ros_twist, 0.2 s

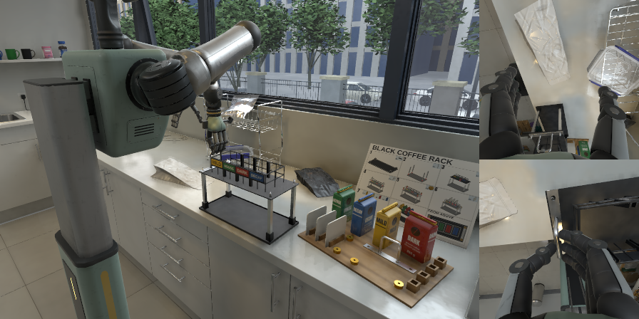R 467 73 261, -2 -1 -100, -2 -100 1, 5, tips 0 -13 145, 23 9 147, 0 10 147, -23 11 147. L 575 417 310, 0 0 -100, 98 -20 0, 126, tips 0 76 145, 23 -74 147, 0 -74 147, -23 -74 147. Base. Camera -325 -874 661, 66 67 -34, 71 -71 -2

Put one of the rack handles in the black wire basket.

right_twist: {linear: {x: 0.000, y: 0.000, z: -0.002}, angular: {x: 0.00, y: 0.00, z: 0.00}}
right_gripper: {position: 0.009}
right_thumb: {thumb_x: 0.000, thumb_y: -0.013, thumb_z: 0.002}
right_index: {index_x: 0.000, index_y: 0.013, index_z: 0.001}
right_middle: {middle_x: 0.000, middle_y: 0.012, middle_z: 0.001}
right_ring: {ring_x: 0.000, ring_y: 0.013, ring_z: 0.001}
left_twist: {linear: {x: 0.000, y: 0.000, z: 0.000}, angular: {x: 0.00, y: 0.00, z: 0.00}}
left_gripper: {position: 0.126}
left_thumb: {thumb_x: 0.000, thumb_y: 0.000, thumb_z: 0.000}
left_index: {index_x: 0.000, index_y: 0.000, index_z: 0.000}
left_middle: {middle_x: 0.000, middle_y: 0.000, middle_z: 0.000}
left_ring: {ring_x: 0.000, ring_y: 0.000, ring_z: 0.000}
cmd_vel: {linear: {x: 0.000, y: 0.000}, angular: {z: 0.00}}
